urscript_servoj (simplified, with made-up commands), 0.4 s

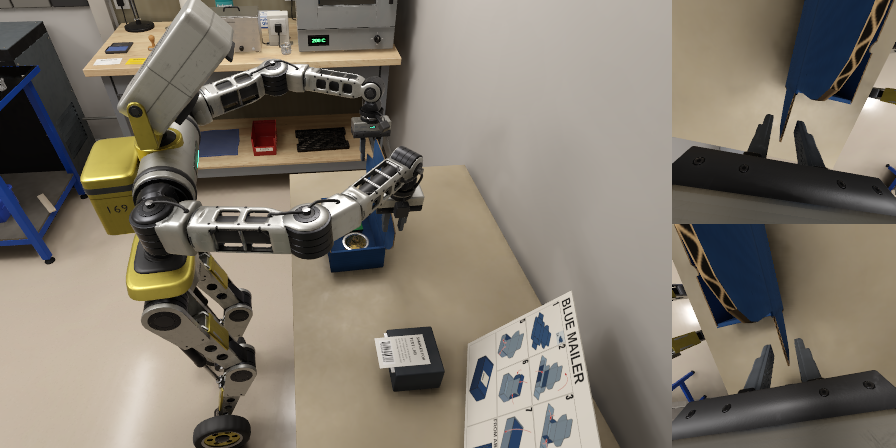R joints 95 23 -93 61 99 -89 -48, 567 -136 203, -1 10 -99, 100 -6 -2, 30. L joints 99 23 -103 53 108 -86 -66, 587 181 205, -2 -10 -99, -100 6 1, 30. Torso joints 445. Base. Camera 267 -887 945, 15 72 -68, 98 -20 0
right: servoj([1.6557, 0.4002, -1.6156, 1.0686, 1.7339, -1.5455, -0.8431])
right: rq_move(185)
left: servoj([1.7303, 0.4052, -1.7921, 0.9189, 1.8828, -1.5048, -1.1437])
left: rq_move(185)
set_torso([0.445])
set_base([0.000, 0.000, 0.0000])

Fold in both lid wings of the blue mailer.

right: servoj([1.6392, 0.3990, -1.6555, 1.0767, 1.7424, -1.4950, -0.8413])
left: servoj([1.6987, 0.4084, -1.8006, 0.9314, 1.8722, -1.4658, -1.1384])
set_base([0.000, 0.000, -0.0002])
